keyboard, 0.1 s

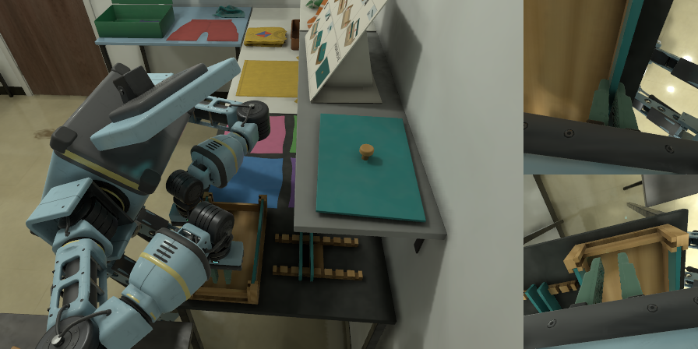R -116 774 444, 0 100 -1, -100 0 9, 20. L -207 846 620, 1 100 1, -100 1 9, 7. Base. Camera 910, -2 70 72, 100 3 0

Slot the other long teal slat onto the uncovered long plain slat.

L> z13
